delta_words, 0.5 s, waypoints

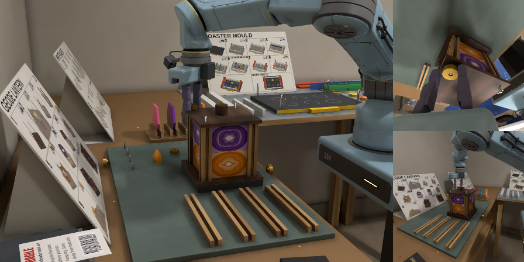R -2 225 977, 0 100 0, 56 0 83, 30. Base. Camera 406, 0 29 96, 100 0 0

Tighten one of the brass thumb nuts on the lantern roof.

R left 12 away 4 ccw 57 B500500500
